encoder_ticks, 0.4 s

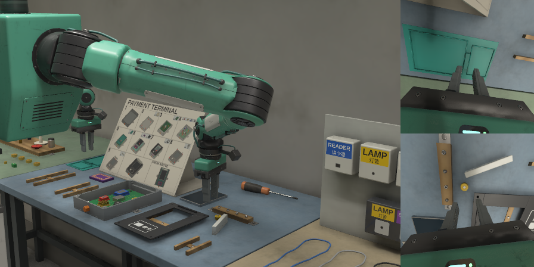R joints 70 55 -100 111 -112 69 -43, 489 -279 71, 1 0 -100, -97 -23 -1, 36. L joints 63 63 -87 90 77 -69 -62, 561 455 68, 0 1 -100, -100 0 0, 23. Torso joints 785. Base. Camera -654 -1344 638, 70 68 -23, 70 -72 0
2843,2679,905,3306,776,2834,1559,36,2765,2769,1057,3068,2924,1261,1345,23,785,0,0,2048

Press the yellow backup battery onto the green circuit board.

2850,2685,883,3255,794,2799,1491,36,2766,2770,1057,3070,2924,1260,1346,23,784,0,0,2048
